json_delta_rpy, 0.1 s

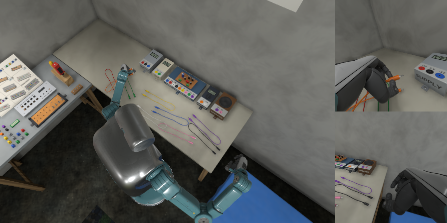R 450 -379 263, -1 50 -87, 100 2 0, 9, tips 18 30 107, 18 64 108, 6 43 74. L 380 657 122, 50 12 -86, -6 -98 -17, 0, tips 18 -35 106, 19 -56 107, 6 -44 66. Base. Camera 3 -403 1527, 25 37 -90, 79 -61 -3

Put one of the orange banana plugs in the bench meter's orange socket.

{"left": {"position": {"x": 0.8, "y": -0.2, "z": 26.5}, "rotation": {"roll": 4.1, "pitch": 0.2, "yaw": 0.4}, "thumb": {"thumb_x": 0.4, "thumb_y": -1.6, "thumb_z": -0.5}, "index": {"index_x": 0.5, "index_y": 1.7, "index_z": -0.7}}}
